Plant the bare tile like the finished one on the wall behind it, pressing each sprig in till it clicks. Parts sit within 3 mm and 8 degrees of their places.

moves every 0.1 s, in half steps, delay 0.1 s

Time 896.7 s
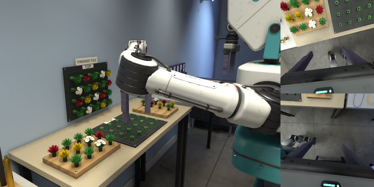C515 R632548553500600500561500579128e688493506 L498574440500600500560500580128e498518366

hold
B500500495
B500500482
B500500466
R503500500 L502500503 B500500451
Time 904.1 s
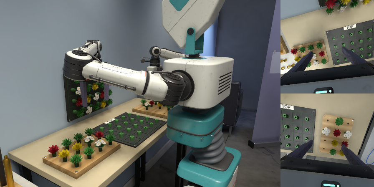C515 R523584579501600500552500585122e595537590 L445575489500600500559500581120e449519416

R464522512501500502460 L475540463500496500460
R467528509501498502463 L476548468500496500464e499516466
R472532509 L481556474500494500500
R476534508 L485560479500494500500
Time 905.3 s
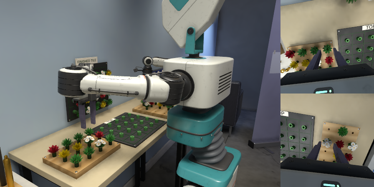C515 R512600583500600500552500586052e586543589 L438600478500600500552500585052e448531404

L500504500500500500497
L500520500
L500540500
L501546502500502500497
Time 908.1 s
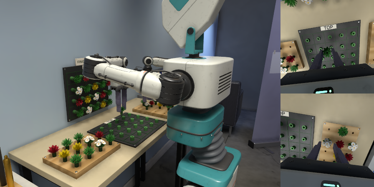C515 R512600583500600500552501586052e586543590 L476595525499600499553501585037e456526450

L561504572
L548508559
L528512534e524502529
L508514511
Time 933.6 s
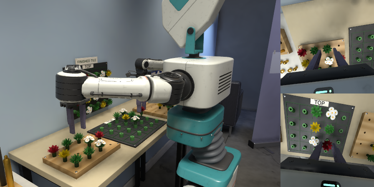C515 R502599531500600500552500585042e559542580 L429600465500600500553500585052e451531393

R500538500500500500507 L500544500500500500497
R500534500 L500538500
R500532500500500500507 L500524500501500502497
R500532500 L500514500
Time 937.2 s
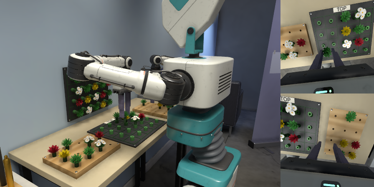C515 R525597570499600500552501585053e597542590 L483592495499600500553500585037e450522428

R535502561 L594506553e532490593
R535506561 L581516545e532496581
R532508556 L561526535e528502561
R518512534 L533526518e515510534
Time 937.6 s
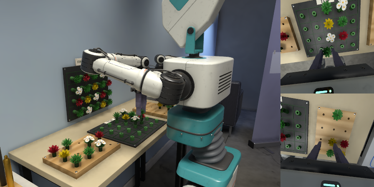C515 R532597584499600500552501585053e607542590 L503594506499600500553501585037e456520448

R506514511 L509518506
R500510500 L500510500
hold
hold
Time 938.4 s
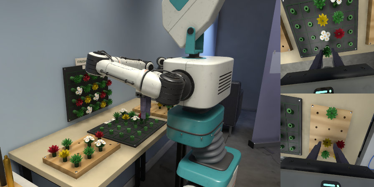C515 R535601588500600500552500585053e610543589 L508600508500600500553500585037e458522453

R500538500e504504499 L500534500
R501524502500500500497 L500532500
R500512500 L500532500
R500504500500500500497 L500520500
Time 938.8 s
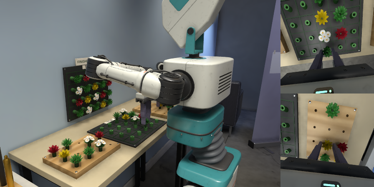C515 R535610588500600500552500585047e610544589 L508609508500600500553500585038e457527454

hold
R498502501500500500497 L500502500
L500496500500500500497
R500502500500500500497
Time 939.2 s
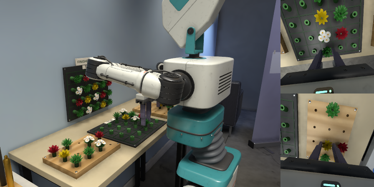C515 R535610588500600500552500585044e610544589 L508609508500600500553500585041e457527454

L500496500500500500507
R500500500500500500497
L500496500498500501507
R500500500500500500497
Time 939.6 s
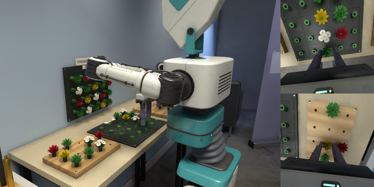C515 R535610588500600500552500585041e610545589 L508609508500600500553500585045e457527454

L500496500500500500507
R500500500500500500497
hold
R500500500500500500497
L500496500500500500510
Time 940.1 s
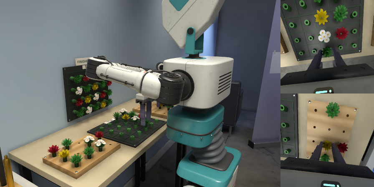C515 R535610588500600500552500585039e610545589 L508609508500600500553500585045e457527454

R500500500500500500497 L500496500500500500507
R500498500 L499496498
R500480500 L497480500
R500460500500500500497 L495462496
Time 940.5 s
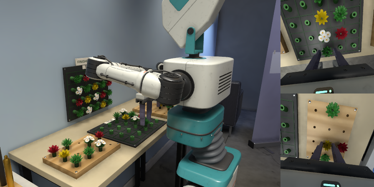C515 R535610588500600500552500585038e610544589 L508608508500600500553500585055e457527454

R500448500 L484456489
R498446491 L472460479
R489458461 L453470467e480480445
R480474430500500500500 L439478458
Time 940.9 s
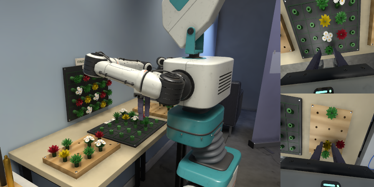C515 R535601588500600500552500585037e609542589 L505601507500600501553500585052e456523449

R476486413 L433490453
R475494412 L433498453
R475498412 L433500453
R476500411e443496500 L431500454
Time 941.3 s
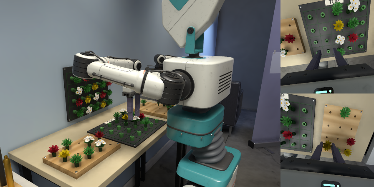C515 R530596571500600500552500585037e601541590 L490597496500600501553499585052e450522432

R476500411e439494498 L430500452
R476500411 L431500454
R476500411 L431500454
R475500412 L431500454e504504435
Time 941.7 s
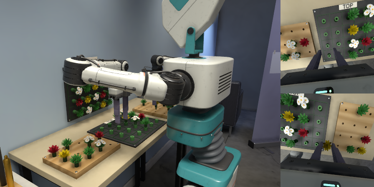C515 R525596551500600500552500585037e588541590 L475597486500600501553499585052e448525415

R475502412 L433502453
R475502412 L433500453
R478504417 L434504454
R481506427 L440508460
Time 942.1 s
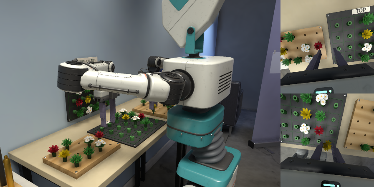C515 R520596534500600500552500585037e570541585 L462597477500600501553499585052e449527401

R488512457 L464514475
R495516486 L487514492
L501510502
L501504502
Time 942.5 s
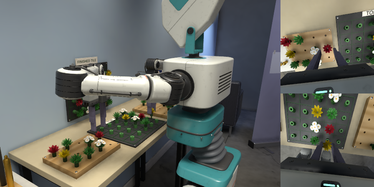C515 R516598521500600500552500585037e561542581 L452599470500600501553499585052e451529394

hold
hold
R501518502500500500497 L500520500500500500497
R501536502 L501540502
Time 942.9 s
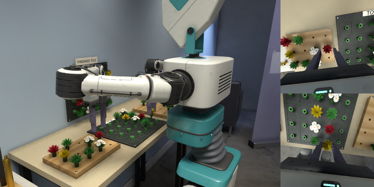C515 R516599522500600500552500585041e561542581 L452600470500600500553500585052e451530395

R500540500 L501546502
R500534500500500500507 L500540500e498508501
R500532500 L502526499500500500497
R500532500500500500507 L500512500
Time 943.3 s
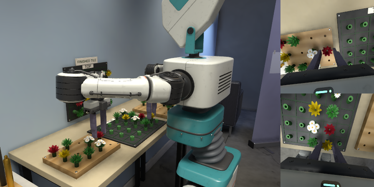C515 R517606522500600500552500585044e562546581 L452609470500600500553500585049e450532395

R500520500 L500506500500500500497
R498510501500500500507
R498504501 L500502500500500500497
R498496501
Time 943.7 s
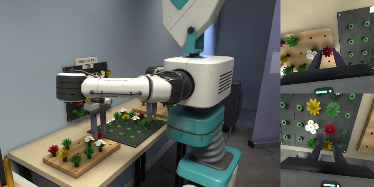C515 R517609522500600500552500585046e562548581 L452610470500600500553500585045e450533395

L500502500500500500497
hold
L500502500500500500497
hold
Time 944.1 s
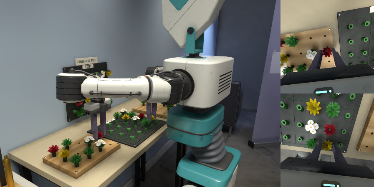C515 R517609522500600500552500585046e562548581 L452610470500600500553500585041e450533395

R498494501501500502510 L500502500500500500497
R498494501501500502507
L500502500500498500497
hold
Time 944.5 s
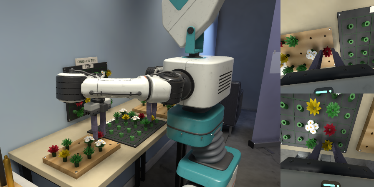C515 R517609522500600500552500585046e562548581 L452610470500600500553500585040e450533395

L500502500500500500497
R502502499
R502498499 L500498500500500500497
R501482502 L500480500
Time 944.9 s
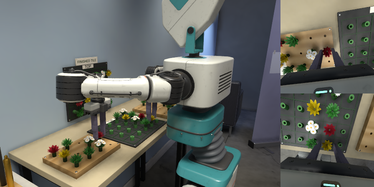C515 R517609522499600500552500585053e562548581 L452610470499600500552500585038e450533395

R504462505 L498460501
R509454516e517472512 L500448500500500500497
R518458531e534472519 L501446504
R530468555e559482526 L503458528
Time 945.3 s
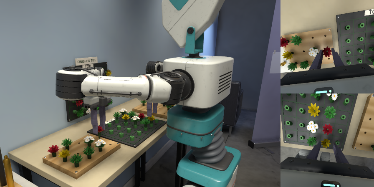C515 R517602524499600500552500585053e564544583 L452603470499600500552500585037e450530395

R542478573e587490533 L505474554
R550488587e604494530 L506488565e489484566
R553496592 L506492565e492484566
R553500592 L506496565e494490566
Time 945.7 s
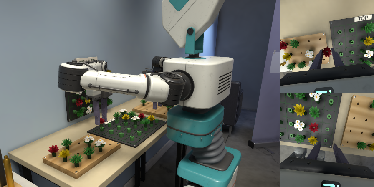C515 R526597539499600500552501585053e581541589 L453596479500600500552500585037e449527404

R555502594 L506500565e497496567
R553500595 L506500565e500494564
R553500595 L508500564
R553500592 L508500564
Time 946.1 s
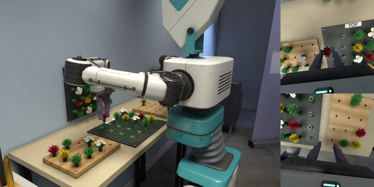C515 R538597559499600500552501585053e606541590 L454596494500600500552501585037e448525419

R553500592 L506500565
R555502594 L504500566
R552502594 L504502566
R546504583 L507504567
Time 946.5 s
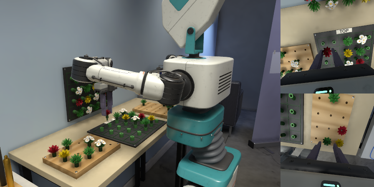C515 R551597582499600500552501585053e624540586 L456596510500600499552501585037e450525433

R539508566 L507508560
R521512539 L503512538
R507514512 L500514513
R500510500 L499510498
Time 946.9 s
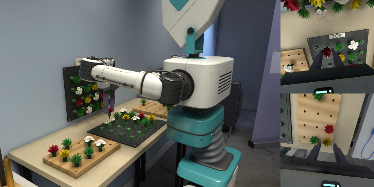C515 R558598594499600500552501585053e632540582 L457597520500600499552501585037e453527445

L500504497
hold
hold
R499520498500500500497 L500518500
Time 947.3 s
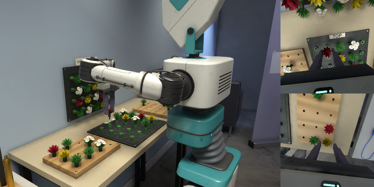C515 R558600594500600500552500585053e632540582 L457599520499600500552500585037e453528445

R499542498 L500534500e500508503
R500546500 L500538500
R500538500500500500497 L500534500
R500524500500500500497 L500534500
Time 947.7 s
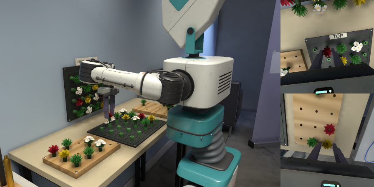C515 R558607594500600500552500585050e632541582 L457604520499600500552500585037e453529445

R500512500500500500497 L500532500
R500506500500500500497 L500520500
L500510500
R500506500500500500497 L500504500
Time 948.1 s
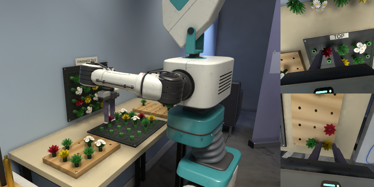C515 R557609594500600500552500585045e632541582 L457609520499600500552500585039e453532445

L500498500499500498497
R500504500499500498497
L501496502
R500502500498500501497 L501496502500500500507
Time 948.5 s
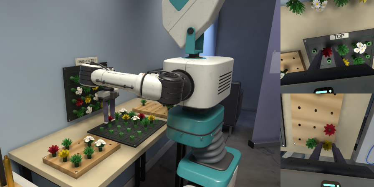C515 R557610594500600500552500585042e632541582 L457609520500600500552500585043e453532446

hold
R502502499500500500497 L501496502500500500507
hold
R502502499500500500497
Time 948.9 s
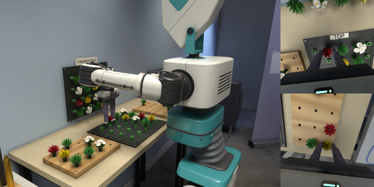C515 R557610594500600500552500585039e632541582 L457609520500600500552500585045e453532446

L500496500500500500507
R500502500500500500497
L500496500500500500510
R502502499500500500497 L501496502500500500507
R502500499 L500498500
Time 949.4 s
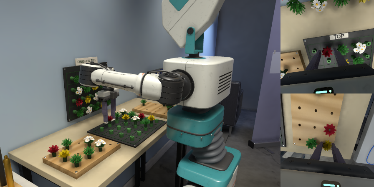C515 R557610594500600500552500585038e632541582 L457609520500600500552500585054e453532446

R500482500 L499482498
R500462500499500498497 L499462496
R500446500 L494452485
R493444498500500500500 L485454474
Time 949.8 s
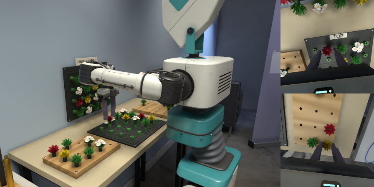C515 R558606594500600500552500585037e632541582 L457604520500600500552500585052e453530445

R462456486 L474468452e487480452
R431472471e435496526 L467480435e484484435
R414486464 L460492425e484494425
R413494463 L458498424e487500425
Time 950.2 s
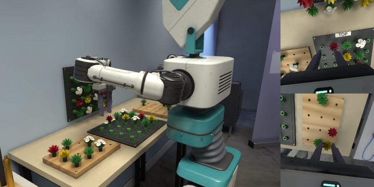C515 R550596590500600500552500585037e624540586 L452597510500600500552500585052e450526435

R413498463 L460502423
R411498464 L460500423
R413500463 L459500421
R413500463 L460500423
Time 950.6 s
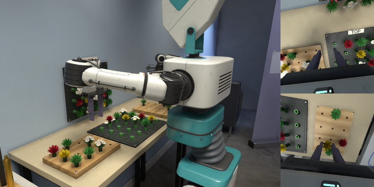C515 R531596582500600500552500585037e604541590 L443597493500600500552500585052e448527418

R413500463 L460500423
R413500463 L460500423e510500433
R413502463 L460500423
R413502463 L460500425
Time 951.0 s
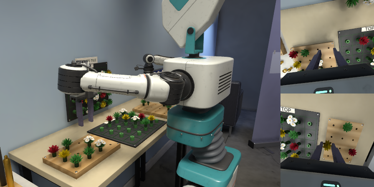C515 R514596575501600500552500585037e584541589 L435597478500600500552500585052e449528402

R413500463e418490474 L458502424
R414500464 L460502423
R421502467 L462504426
R431508471 L467508435
